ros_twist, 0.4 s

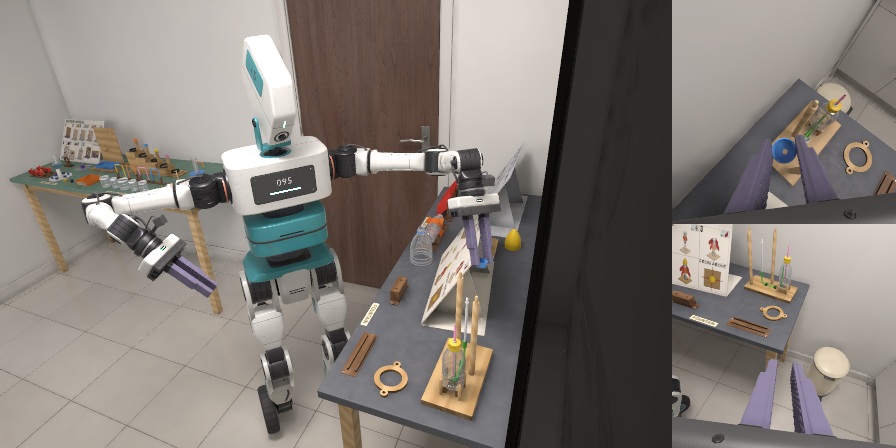R 430 -285 317, 41 65 -65, 85 -53 0, 18. L 626 392 318, 49 -12 -86, 4 -99 16, 29. Base. Camera 1467 -234 987, -85 25 -47, 33 94 -9

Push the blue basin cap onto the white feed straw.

right_twist: {linear: {x: 0.000, y: 0.000, z: 0.000}, angular: {x: 0.00, y: 0.00, z: 0.00}}
right_gripper: {position: 0.018}
left_twist: {linear: {x: 0.058, y: -0.119, z: -0.114}, angular: {x: 0.36, y: -0.01, z: -0.13}}
left_gripper: {position: 0.023}
cmd_vel: {linear: {x: 0.000, y: 0.000}, angular: {z: 0.000}}
